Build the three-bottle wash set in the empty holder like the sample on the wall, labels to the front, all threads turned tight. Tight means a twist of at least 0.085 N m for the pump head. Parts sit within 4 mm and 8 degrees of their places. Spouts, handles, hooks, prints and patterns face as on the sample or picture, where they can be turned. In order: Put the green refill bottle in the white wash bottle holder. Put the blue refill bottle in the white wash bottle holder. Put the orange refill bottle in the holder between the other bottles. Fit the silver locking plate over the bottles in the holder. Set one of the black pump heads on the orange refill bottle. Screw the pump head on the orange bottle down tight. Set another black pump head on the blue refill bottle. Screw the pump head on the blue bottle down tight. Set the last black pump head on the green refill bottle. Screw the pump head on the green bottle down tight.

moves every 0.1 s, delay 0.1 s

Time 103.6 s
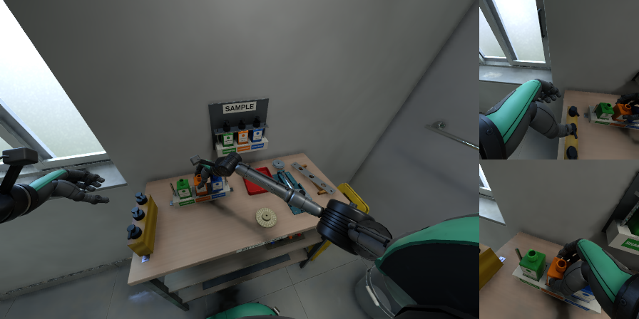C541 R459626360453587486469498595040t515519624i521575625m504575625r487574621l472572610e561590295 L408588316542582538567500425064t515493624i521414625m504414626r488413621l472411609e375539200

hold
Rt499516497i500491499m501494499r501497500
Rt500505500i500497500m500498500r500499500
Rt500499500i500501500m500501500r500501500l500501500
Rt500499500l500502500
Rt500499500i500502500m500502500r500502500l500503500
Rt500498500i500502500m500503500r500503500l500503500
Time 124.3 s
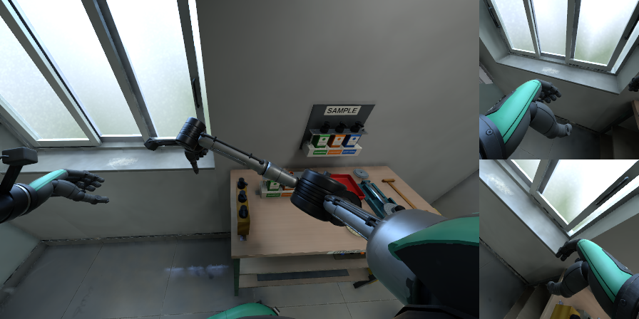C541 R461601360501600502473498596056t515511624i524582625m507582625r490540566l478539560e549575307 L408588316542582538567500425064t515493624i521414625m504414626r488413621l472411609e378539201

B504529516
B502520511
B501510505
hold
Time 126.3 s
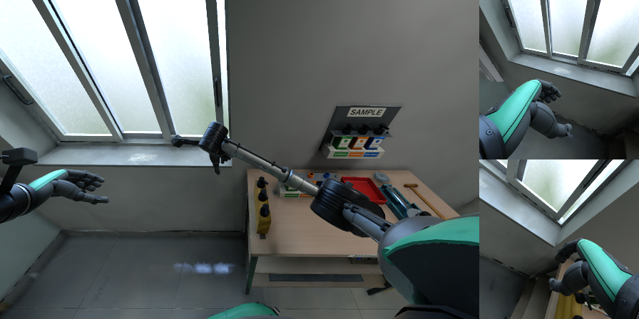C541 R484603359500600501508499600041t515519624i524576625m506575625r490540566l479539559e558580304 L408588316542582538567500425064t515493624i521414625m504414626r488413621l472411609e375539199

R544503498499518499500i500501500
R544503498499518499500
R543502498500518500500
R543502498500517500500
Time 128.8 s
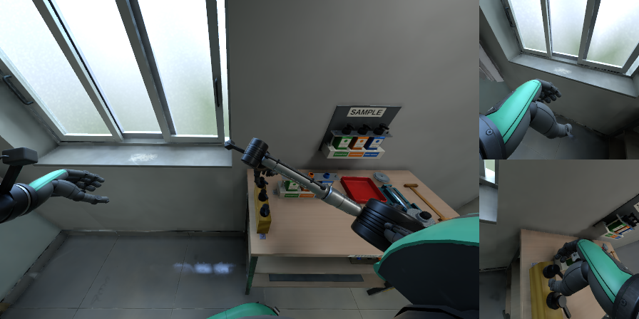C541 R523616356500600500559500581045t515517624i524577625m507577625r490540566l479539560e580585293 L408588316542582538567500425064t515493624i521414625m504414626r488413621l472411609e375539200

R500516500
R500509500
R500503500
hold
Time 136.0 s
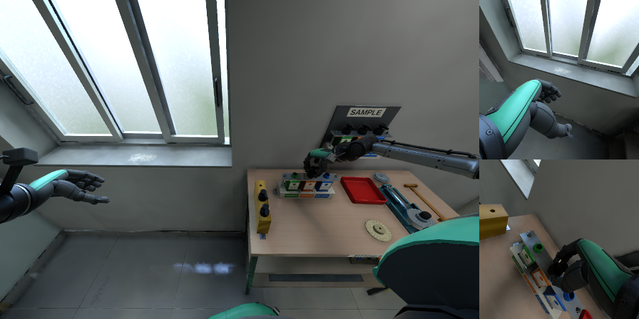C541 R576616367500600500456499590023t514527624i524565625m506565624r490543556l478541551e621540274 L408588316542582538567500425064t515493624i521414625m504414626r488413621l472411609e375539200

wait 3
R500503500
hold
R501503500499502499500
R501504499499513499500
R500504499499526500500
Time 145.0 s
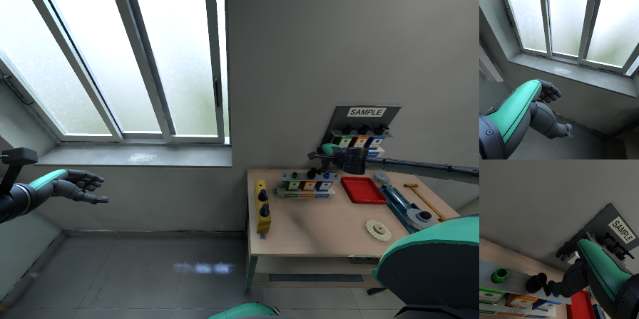C541 R582608371507595532519468593054t515513624i524582625m506582625r490540566l479539559e622535270 L408588316542582538567500425064t515493624i521414625m504414626r488413621l472411609e375539200

R479500498t500497501
R479500505500499500500
R484500508
R489500510500499500500
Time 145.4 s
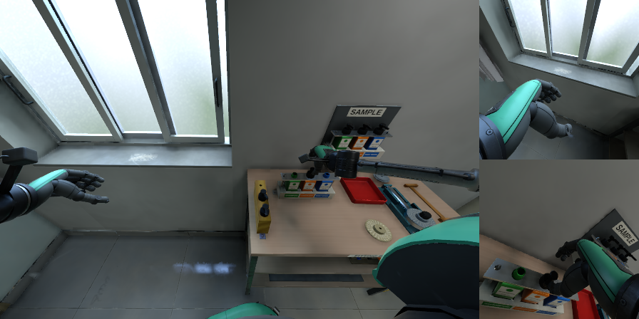C541 R574608369506595531517468593056t514511624i524582625m506582625r490540566l479539559e621539272 L408588316542582538567500425064t515493624i521414625m504414626r488413621l472411609e375539200

R493500511
R496499511t502501500
R498493505
R500487498499500500500
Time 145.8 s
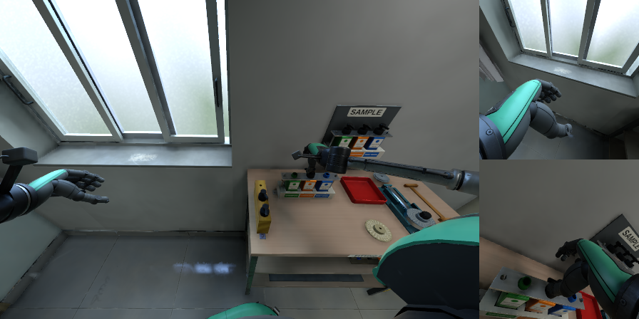C541 R571608374506595531516468593057t514510625i524582625m506582625r490540566l479539559e619544275 L408588316542582538567500425064t515493624i521414625m504414626r488413621l472411609e375539200

R504488493496500501500
R506493491492499501500
R508497491488500502500t500501500
R508498492486500502500
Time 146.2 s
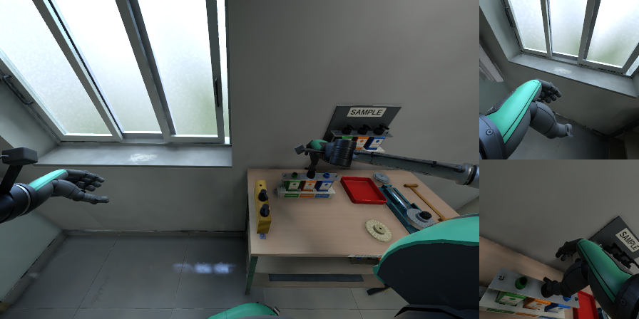C541 R572604372505597526516474595056t515511625i524582625m506582625r490540566l479539559e620540274 L408588316542582538567500425064t515493624i521414625m504414626r488413621l472411609e375539200

R508499493487500502500
R507500494488500502500
R505499495491500502500
R504499496493500501500
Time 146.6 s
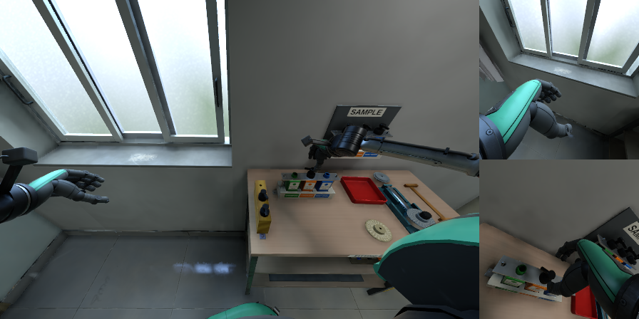C541 R575604368502600507517493598056t515511625i524582625m506582625r490540566l479539559e621539273 L408588316542582538567500425064t515493624i521414625m504414626r488413621l472411609e375539199

hold
hold
hold
R500508500500498501500t500502500i500497500m500497500
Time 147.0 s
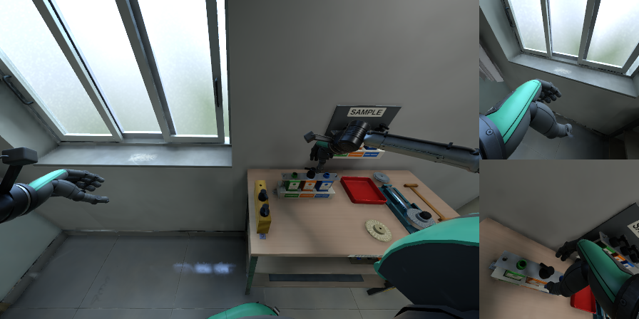C541 R576604366501600501516499599056t515511625i524582625m506582625r490540566l479539559e621539273 L408588316542582538567500425064t515493624i521414625m504414626r488413621l472411609e375539200

R499516500500496501500t500504500i500495500m500495500
R499521500500496501500t500504500i500495500m500495500
R499522500500497500500t500504500i500495500m500495500
R500522500500498500500t500504500
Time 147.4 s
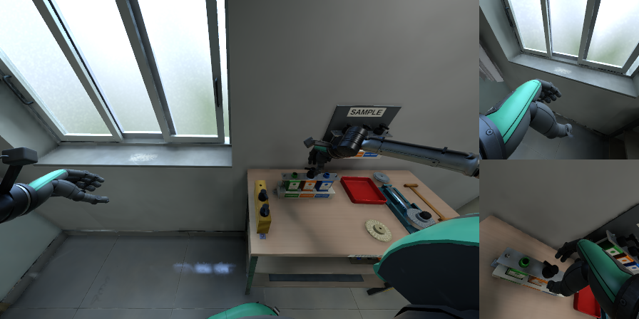C541 R575609366500600501512499599049t515514625i524578625m506578625r490540566l479539559e620540274 L408588316542582538567500425064t515493624i521414625m504414626r488413621l472411609e375539200

R500520500500498500500t500502500m500499500
R500512500t500509499i499495500m500495499r500500498l500500499
Rt500502500i500499500m500499500r499500500l500500501
Rt499500500i500501500r500500501l500500501
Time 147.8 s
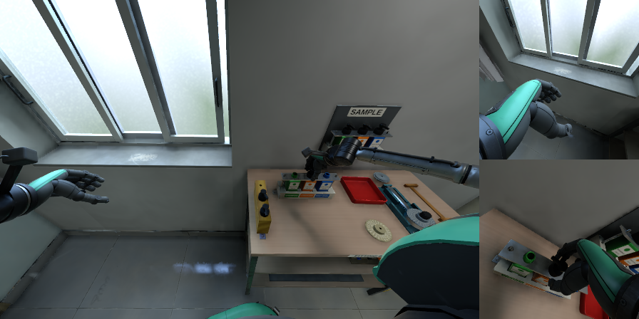C541 R575617366500600501510499600040t516519625i524574625m506574625r490540566l479539559e620543275 L408588316542582538567500425064t515493624i521414625m504414626r488413621l472411609e375539199

Rr500500501
Rt500503500i500496500m500497500
Rt500505500m500495500
Rt500506500i500495500
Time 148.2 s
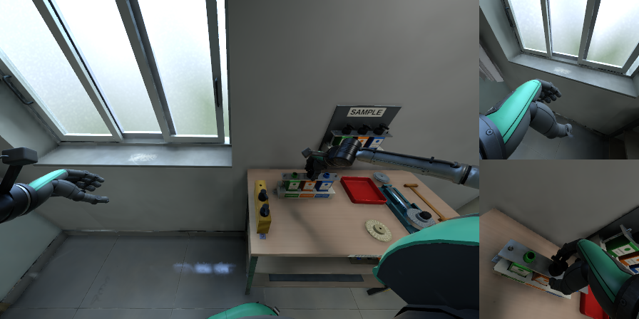C541 R575618366500600501510499600036t515521625i524572625m506572625r490540566l478539560e620543275 L408588316542582538567500425064t515493624i521414625m504414626r488413621l472411609e375539200

Rt500505500i500495500m500495500
Rt500505500i500495500m500495500
Rt500502500i500499500m500499500
Rt501510497i499496498m500497498r500500498l501500498
Rt501518495i499492498m500493497r500500497
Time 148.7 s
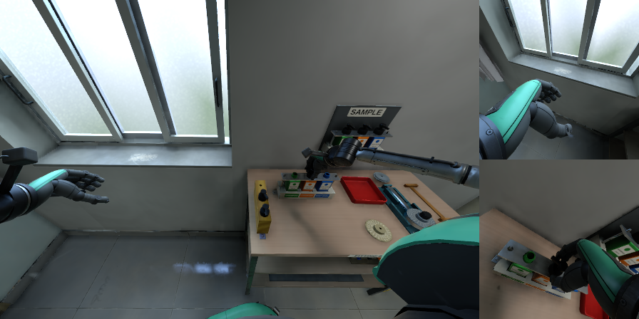C541 R576617367500600501510499600027t515526625i524567626m506567626r490540566l478539560e620543275 L408588316542582538567500425064t515493624i521414625m504414626r488413621l472411609e375539199

R500500500500504500500t502520493i498490497m500491496r500500497l501500497
R500500500500523500500t502520494i498489497m500490497r500500497l501500497
R499500500500544500500i498488497m500489497r500500497
R499499501500555500500r500500497l501500498
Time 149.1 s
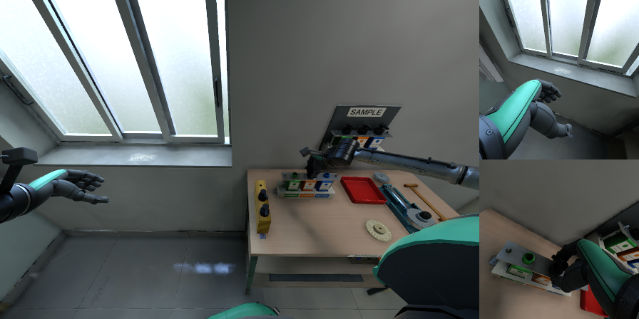C541 R576618366500600501522500597023t515528624i524567625m506567625r490540563l479539557e619545276 L408588316542582538567500425064t515493624i521414625m504414626r488413621l472411609e375539200

R499499501500553500500i499489497r500500497l500500498e474537528
R499499500500534500500
R499499500500514499500t501520494m500491496r500501497l500500498
hold
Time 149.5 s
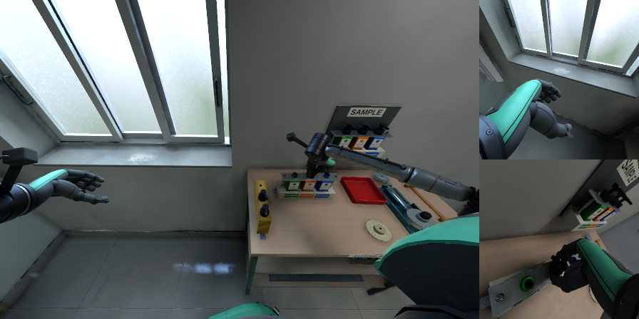C541 R575618366499600501578500562023t515528624i524566625m506566625r490540560l479539554e611558285 L408588316542582538567500426064t515493624i521414625m504414626r488413621l472411609e375539199

R500499499
Rt501514496i499493498m500493498l500501499
Rt500505499i500498499m500498499l500501500
Rt500499500i500501500m500501500r500500501l500500501
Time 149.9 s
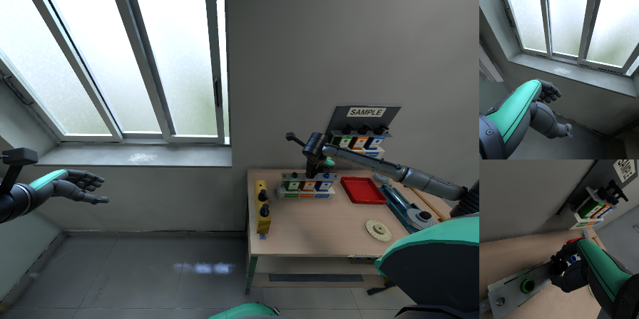C541 R575618366500600501580500560023t515528624i524566625m507566625r490540558l479539552e610559285 L408588316542582538567500425064t515493624i521414625m504414626r488413621l472411609e375539200

Rt500499500i500501500m500501500
Rt500498500i500502500m500502500
Rt500498500i500502500m500502500
Rt500495500i500505500m500505500r500500501l500500501
Rt500492500i499507500m500507500r500500502l500499503
Rl500500504
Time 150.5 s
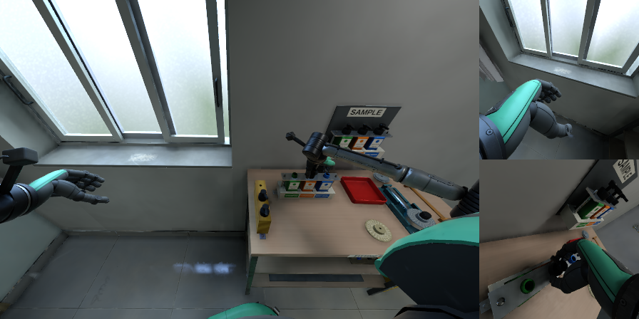C541 R575618366500600501580500560032t515524624i525570625m507570625r491540559l479539554e610559286 L408588316542582538567500425064t515493624i521414625m504414626r488413621l472411609e375539200

Rt500496500r500500502
Rr500500502l500501503
hold
Rr500500502
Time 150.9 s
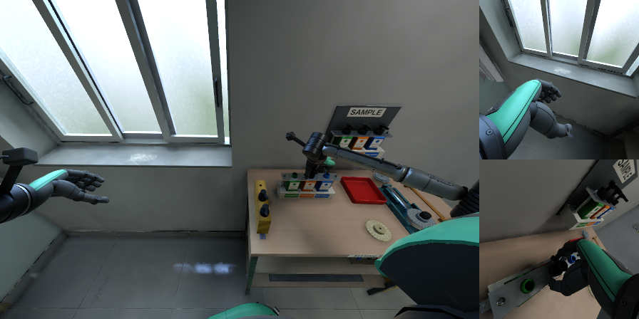C541 R575618366500600501580500560044t515517624i524576625m507576625r491540562l478540558e610559285 L408588316542582538567500425064t515493624i521414625m504414626r488413621l472411609e375539200

Rr500500502l501500501
R500498500500499500500
R500492500500497500500r500500502l501499501
R500485500500495500500r499500502
R501476500500492500500
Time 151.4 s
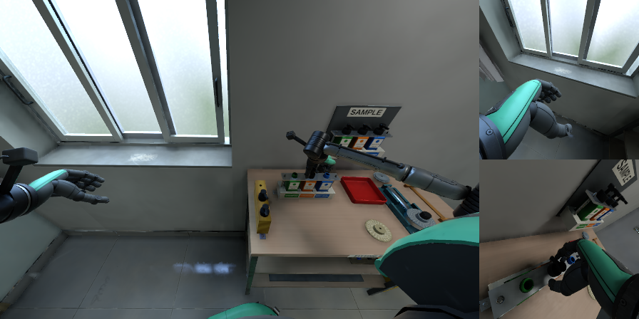C541 R575616366500600501578500562044t515517624i524576625m507576625r491540565l479539560e611558285 L408588316542582538567500425064t515493624i521414625m504414626r488413621l472411609e375539199

R503472499500489500500
R507478497500486500500
R511489495499484500500
R514496493499483500500
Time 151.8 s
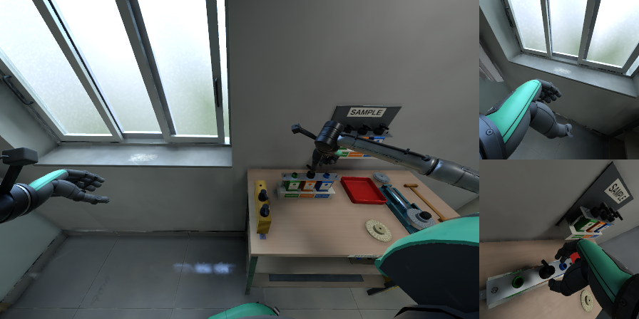C541 R577606366500600501566499575044t515517624i524576625m507576625r490540566l479539560e615551282 L408588316542582538567500425064t515493624i521414625m504414626r488413621l472411609e375539200

R515499493500483500500
R514500494500485500500
R512500495500487501500
R509499496500490501500
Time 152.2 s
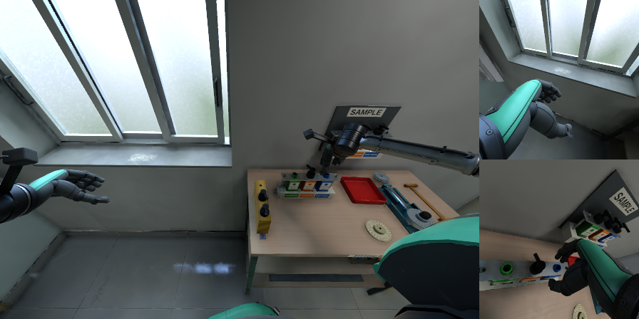C541 R583606363501600500547499588044t515517624i524576625m507576625r490540566l479539560e620540274 L408588316542582538567500425064t515493624i521414625m504414626r488413621l472411609e375539200

R507500497500493500500
R504500498500496500500
hold
hold
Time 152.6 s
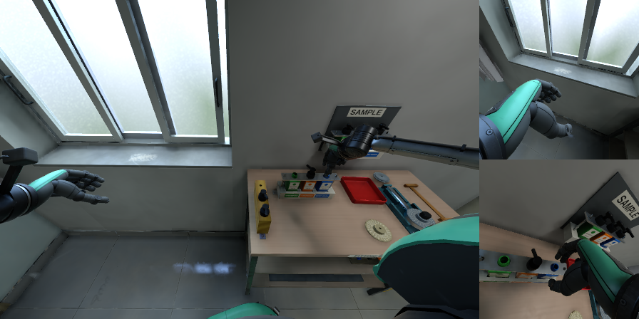C541 R585606362500600501539499592044t515517624i524576625m507576625r490540566l479539560e622534270 L408588316542582538567500425064t515493624i521414625m504414626r488413621l472411609e375539200

hold
R491500504t500503500i500499500m500499500
R482500508t500510499i500496500m500495499r500500499l500500498
R477503510500499500500t500504500i500498500m500498500r501500500l500500499
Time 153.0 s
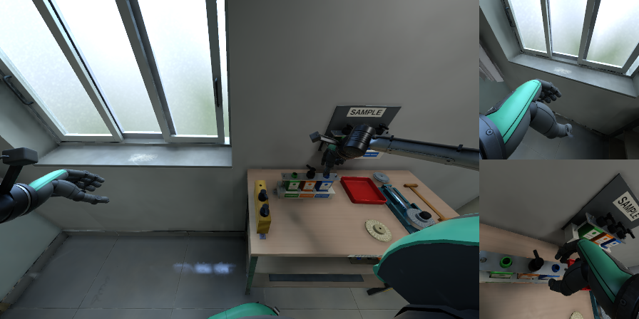C541 R583606363500600501539500592042t515519624i524576625m507576625r490540566l479539560e621535271 L408588316542582538567500425064t515493624i521414625m504414626r488413621l472411609e375539200

R477508510t500499500r500500501
R484516507i500501500m500502500r500500501l500500501
R494521503t500497500m500501500
R499523500501499500500
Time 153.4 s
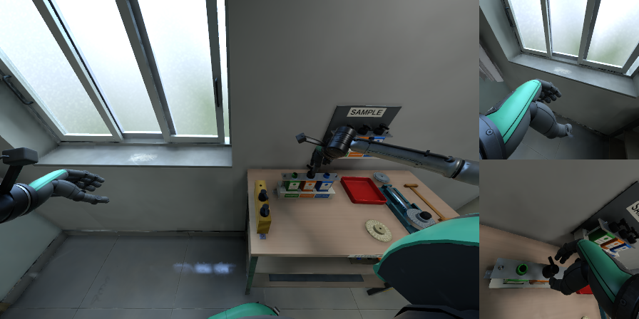C541 R576611366500600500538500592039t515520624i524574625m507574625r490540566l479539560e619545276 L408588316542582538567500426064t515493624i521414625m504414626r488413621l472411609e375539199

R500520500
R500513500
hold
hold
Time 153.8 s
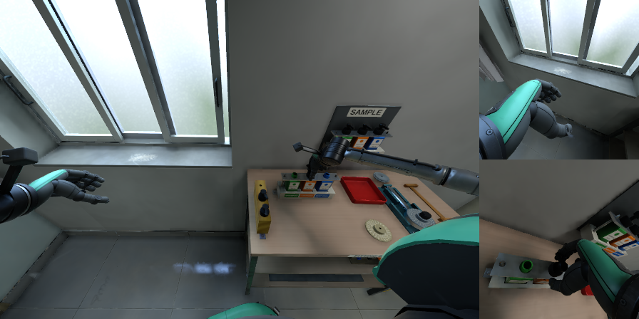C541 R575618367500600501537499593040t515519624i524574625m507574625r490540566l478539560e618548277 L408588316542582538567500425064t515493624i521414625m504414626r488413621l472411609e375539200

hold
Rt500505500i500495500m500495500
Rm500490500
Ri500495500m500495500
Rt500504500i500495500m500495500
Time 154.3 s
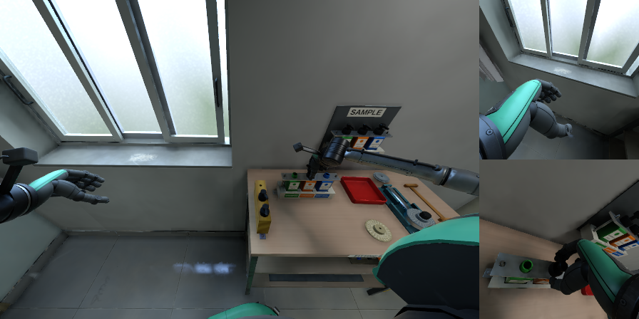C541 R575618367500600501537499593032t515523624i524571625m507570625r490540566l478539560e618548277 L408588316542582538567500425064t515493624i521414625m504414626r488413621l472411609e375539200

Ri500495500m499500500
Rt500504500
Rt500504499i500498499m500497499
Rt501511497i499495498m500493498r500500497l501501498
Rm500494498
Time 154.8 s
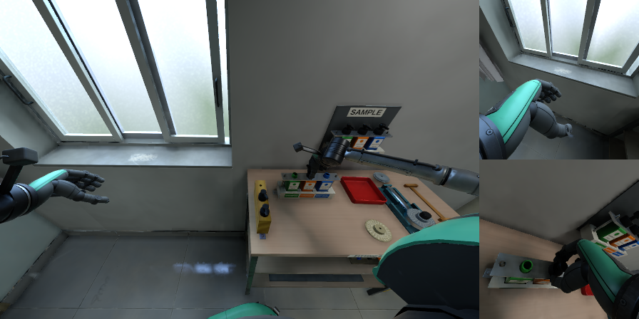C541 R575618367500600501537499593026t515526624i524567625m506567625r490540566l478539560e618548277 L408588316542582538567500425064t515493624i521414625m504414626r488413621l472411609e375539200

Rt501512497i499494499m500494498r500500497l501500497
R500499500500511500500t501513497m500494498r500500497l501500497
R500500500500531500500t501515496i499492498m500493497r500500497
R500500501500546500500t501516496m500492497r500500497l500500498e477533525
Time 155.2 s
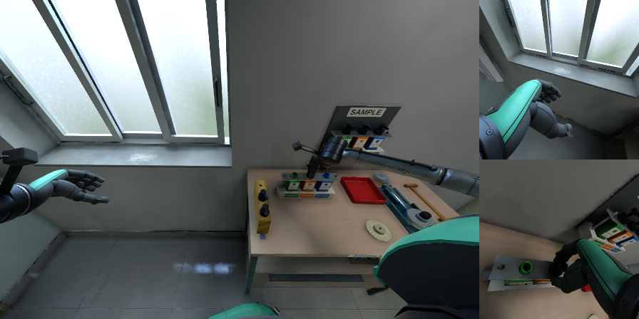C541 R575618367500600501548499588024t515527624i524566625m506566625r490540562l479539556e617549278 L408588316542582538567500425064t515493624i521414625m504414626r488413621l472411609e375539200

R499500501499551500500t502518495i498490497m500491497r500500497l500500498
R499500500499552500500t502520494m499490497l500500498
R500500500500552499500r500501497l500501498
R500500500500549499500l500501498e463520526
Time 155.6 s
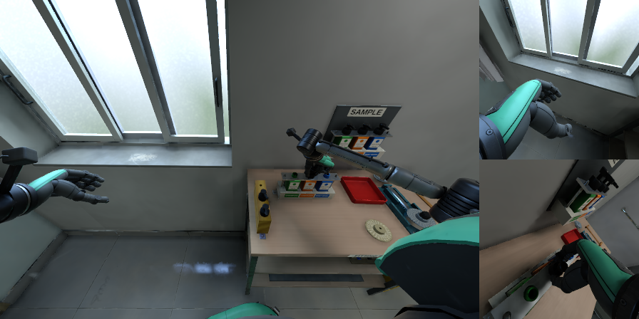C541 R575618366499600500594501534023t514527624i524565625m506566625r490540559l479540553e606563288 L408588316542582538567500426064t515493624i521414625m504414626r488413621l472411609e375539199

R499500500499542500500t504520494m500490496e472499526
R499500500499537500500e482478527
R500500499500527500500t509520494m500488495r500501499l500501499e490476520
R500499498500513500500
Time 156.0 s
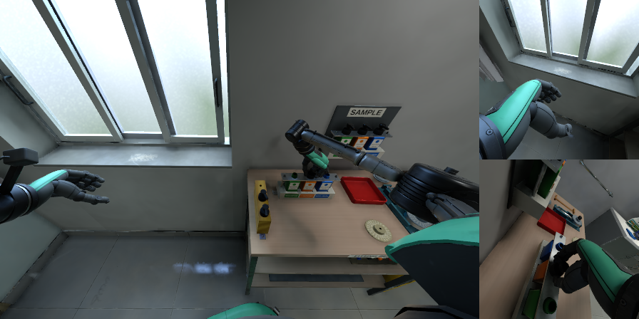C541 R575618367500600500597500476023t508528623i524564625m507568626r490541557l478541552e594563299 L408588316542582538567500426064t515493624i521414625m504414626r488413621l472411609e375539199

Rt513520494m499486495r499502499
hold
Rt514519495i499493498m499487495
Rt507509498i499497499m499494498
R499499499500501500500t499500500i499500500m500500501r501499500
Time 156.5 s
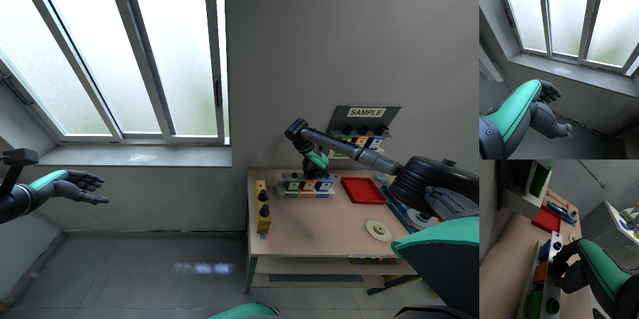C541 R575618366500600500596500470023t509527623i525563625m507567625r490543556l478542551e593560301 L408588316542582538567500425064t515493624i521414625m504414626r488413621l472411609e375539199

Rt499499500i499501500m500501500
Rt500499500i500502500m500502500
Rt501498500i500502500m500502499
R500500500t501497500i500503500m500503500
Rt503492500i500510500m500507499r500499504l500499501
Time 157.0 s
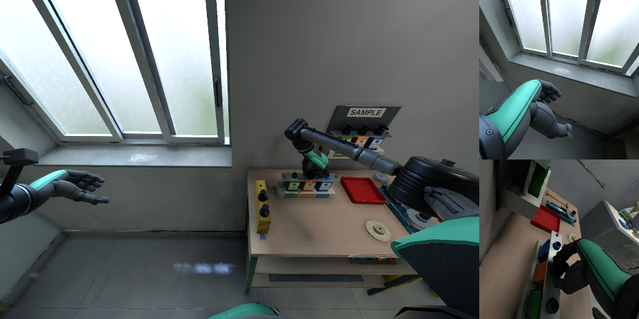C541 R575618366500600500595500470029t508525624i524567625m507571626r491542556l478542551e593561302 L408588316542582538567500425064t515493624i521414625m504414626r488413621l472411609e375539200

Rt505493500i500510500r499499503l501498505
Rt505495501m500503500r499499507l500499504
Ri500502500l500499503
Rt502499500r500500503l500500502
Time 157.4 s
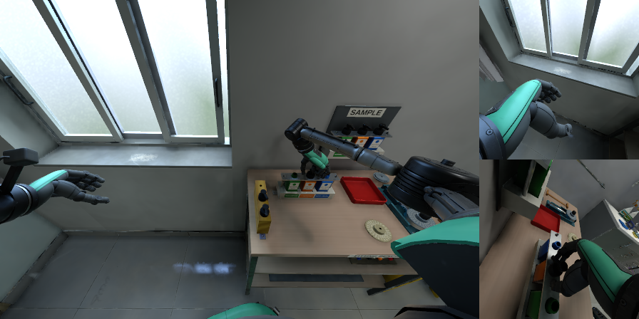C541 R575618366500600500595500470044t513517624i524577625m507577625r490540562l478540555e593561302 L408588316542582538567500425064t515493624i521414625m504414626r488413621l472411609e375539200

Rt502500500r500500502
R500496500m499500500r500500502l501500502e502495501
R500490500r500500502e503489503
R500483500r500500502l500500502e505483503
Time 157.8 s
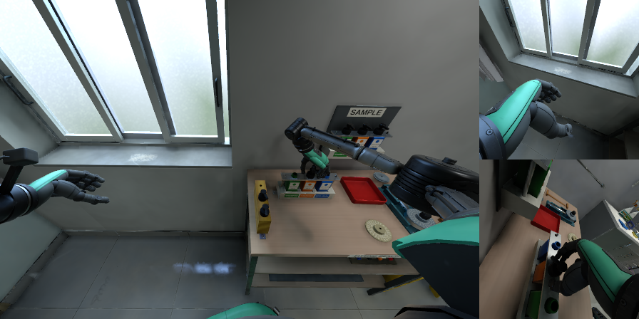C541 R575617366500600500595500470044t515517624i524576625m506576626r490540565l479540557e593560302 L408588316542582538567500425064t515493624i521414625m504414626r488413621l472411609e375539200

R500478499e505477504
R500478499e505479502
R501481500499500501500e503482502
R501488500l501499501e502488501
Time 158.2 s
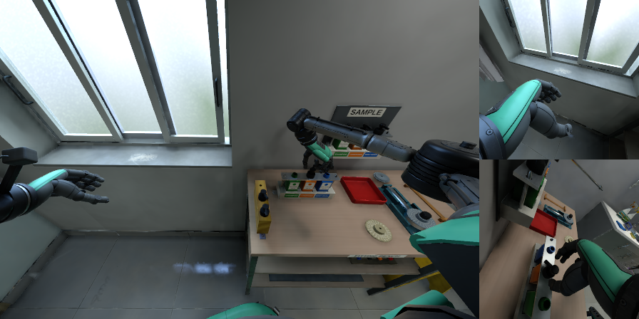C541 R575608366500600500595500470044t515517624i524576625m506576626r490540566l478540559e595552303 L408588316542582538567500425064t515493624i521414625m504414626r488413621l472411609e375539200

R500494500
hold
hold
R501500500t500499500i500501500m500501499
R503500500500498498500t500494500i500506500m500506499
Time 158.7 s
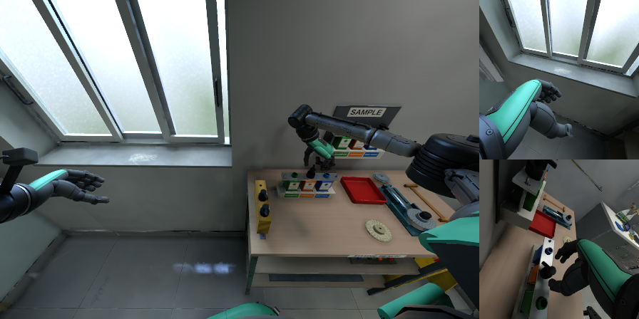C541 R575606366499600500595501470044t515517624i524576625m506576626r490540566l479539560e596549303 L408588316542582538567500425064t515493624i521414625m504414626r488413621l472411609e375539199

R506499501499495496500m500506500
R510499502498491493500
R514499502498489491500
R517498502498487490500
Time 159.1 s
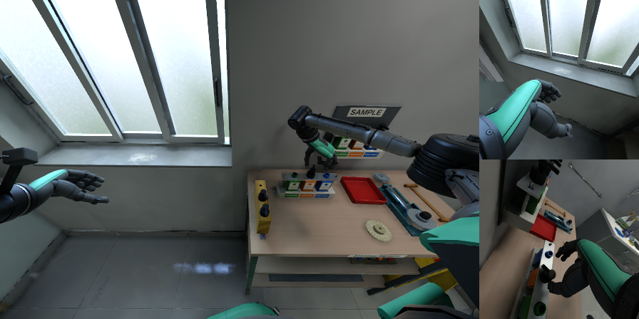C541 R577606367505600498597495477055t515512624i524582625m506582625r490540566l479539560e596548303 L408588316542582538567500425064t515493624i521414625m504414626r488413621l472411609e375539200

R518498502499485489500
R517498502499485488500
R516500501500486489500
R513503501500489491500
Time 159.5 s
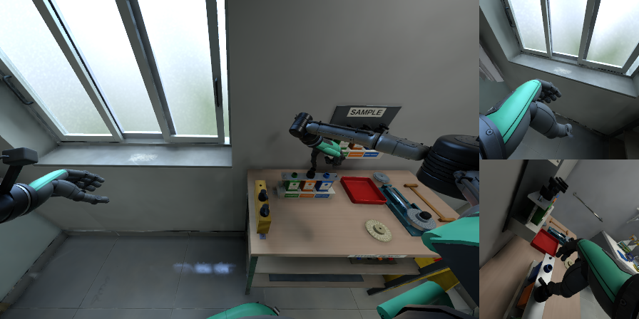C541 R585605368521598499598479497056t515511624i524582625m506582625r490540566l479539560e599547301 L408588316542582538567500425064t515493624i521414625m504414626r488413621l472411609e375539200

R510506501500492494500
R504508506501494497500
R497509510501494499500
R490506513500493499500
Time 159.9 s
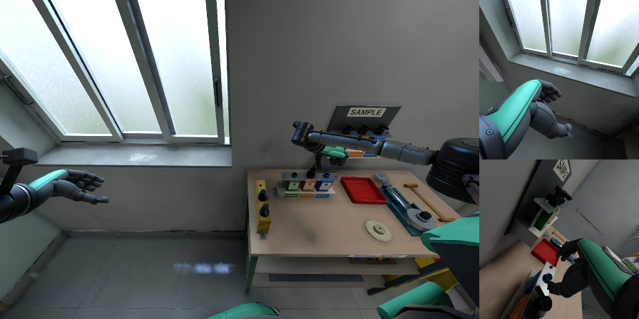C541 R590607369530595503595470509056t515511624i524582625m506582625r490540566l479539560e601548299 L408588316542582538567500425064t515493624i521414625m504414626r488413621l472411609e375539200

R485502514500493500500e490498509
R480500510500492500500
R477500504500491500500
R477500496500491500500t504493501
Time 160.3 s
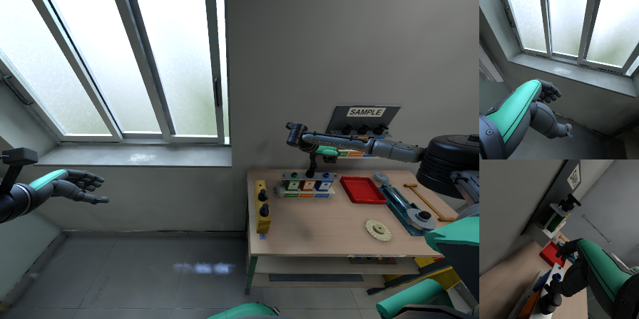C541 R585609374530595506593469519051t512516624i524582625m506582625r490540566l479539560e597548302 L408588316542582538567500426064t515493624i521414625m504414626r488413621l472411609e375539200

R481500489500491500500
R489499482501490500500t502496500
R497499478500490500500
R506499480500490501500t500499500
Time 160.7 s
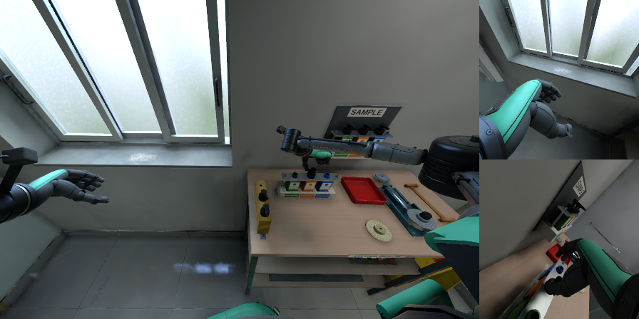C541 R577609370529595510589469532057t517510625i524582625m506582625r490540566l479539560e600548300 L408588316542582538567500425064t515493624i521414625m504414626r488413621l472411609e375539199

R514500484500490501500t499499500
R520500491500490500500t498500500
R521499499500491500500t497501500
R520499508500491500500
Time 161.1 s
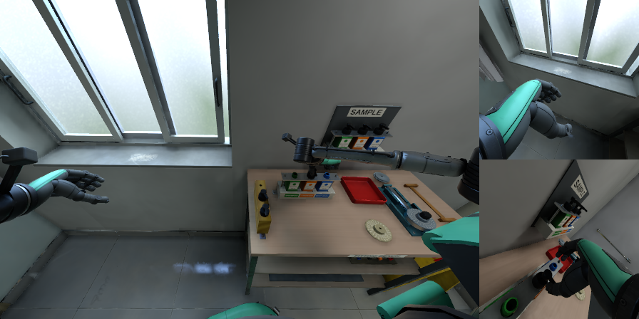C541 R582609364527595515584469545058t517509625i524582625m506582625r490540566l479539560e609545292 L408588316542582538567500425064t515493624i521414625m504414626r488413621l472411609e375539200

R516499514500491500500t498502500
R510499518500492500500t498502500
R504499521500492500500t499503500
R497499522500492500500
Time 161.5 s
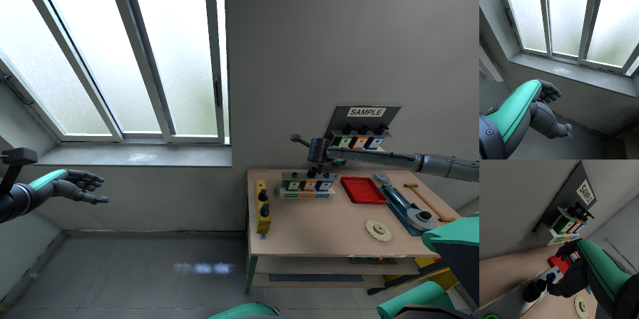C541 R588608369525595518577469555058t514509625i524582625m506582625r490540566l479539560e613544287 L408588316542582538567500425064t515493624i521414625m504414626r488413621l472411609e375539200

R491499520500492500500
R485499516501492500500t501502500
R481499511501492500500
R479499504500492500500t502501499
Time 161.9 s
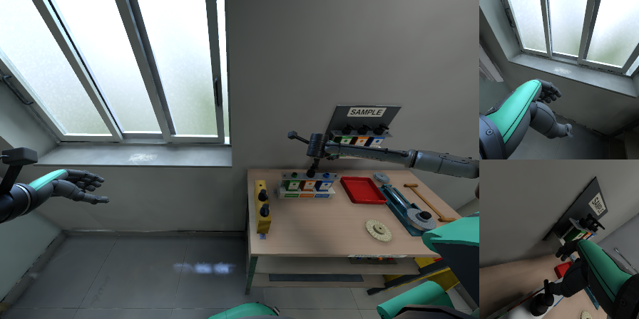C541 R585608378523595521570469564055t513512624i524582625m506582625r490540566l479539560e610545290 L408588316542582538567500426064t515493624i521414625m504414626r488413621l472411609e375539199

R478500498500491500500e498497503
R480500490500491500500t502499500
R485499484500491500500
R492500480500491500500t501498501
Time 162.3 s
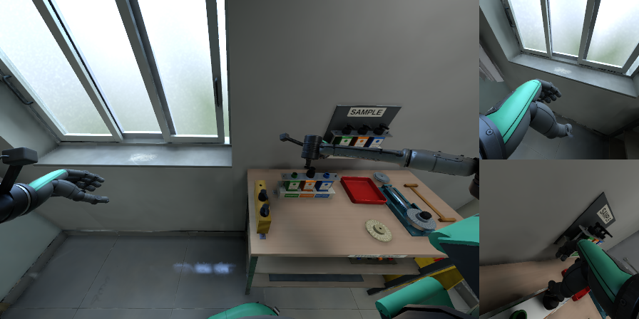C541 R576608377521595523561469572053t515514624i524582625m506582625r490540566l479539560e610544291 L408588316542582538567500425064t515493624i521414625m504414626r488413621l472411609e375539199

R499500479500491500500t501498500
R509500481500490500500t500497500
R516500485500490500500
R520499494500490501500
